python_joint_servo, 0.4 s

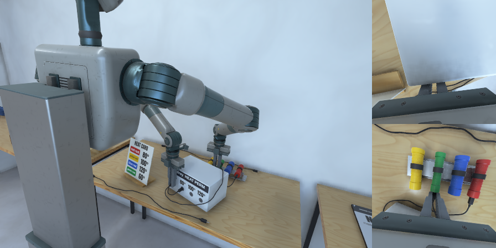R joints 67 30 -101 67 -101 62 -139, 672 -256 57, 0 0 -100, 2 -100 0, 11. L joints 73 -4 -124 95 -114 61 -86, 411 -97 58, 1 0 -100, -27 -96 0, 11. Torso joints 923. Base. Camera -420 -574 739, 84 42 -33, 46 -89 5
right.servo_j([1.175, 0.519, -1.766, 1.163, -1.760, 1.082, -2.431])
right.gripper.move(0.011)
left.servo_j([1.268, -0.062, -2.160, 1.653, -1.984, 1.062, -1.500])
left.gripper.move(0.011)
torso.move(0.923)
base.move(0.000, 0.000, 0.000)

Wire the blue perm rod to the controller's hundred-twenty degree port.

right.servo_j([1.178, 0.522, -1.766, 1.169, -1.757, 1.086, -2.429])
right.gripper.move(0.022)
left.servo_j([1.272, -0.061, -2.158, 1.661, -1.981, 1.066, -1.496])
left.gripper.move(0.022)
